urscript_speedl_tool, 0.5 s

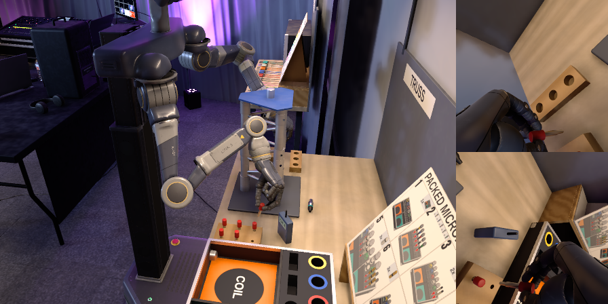R 95 703 912, -39 85 -35, 88 24 -41, 8, tips 15 35 124, 24 58 126, 6 57 125, -9 41 58, -21 41 52. L 220 758 1448, -9 95 31, -99 -13 11, 8, tips 15 -34 124, 23 -58 125, 6 -55 125, -10 -41 57, -22 -41 52. Base. Camera 861, -1 49 87, 100 2 0

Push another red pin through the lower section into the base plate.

speedl(in_tool([0.037, 0.026, -0.045, 0.39, 0.54, -0.30]), a=5) # right
rq_move(255) # right
set_thumb([0.000, 0.000, 0.000]) # right
set_index([0.000, 0.000, 0.000]) # right
set_middle([0.000, 0.000, 0.000]) # right
set_ring([-0.002, 0.002, -0.002]) # right
set_little([-0.001, 0.002, -0.002]) # right
speedl(in_tool([0.071, -0.026, 0.000, -0.03, 0.64, 0.34]), a=5) # left
rq_move(255) # left
set_thumb([0.000, 0.000, 0.000]) # left
set_index([0.000, 0.000, 0.000]) # left
set_middle([0.000, 0.002, -0.002]) # left
set_ring([-0.001, -0.004, -0.004]) # left
set_little([-0.001, -0.002, -0.002]) # left
set_base([0.000, 0.000, 0.000])
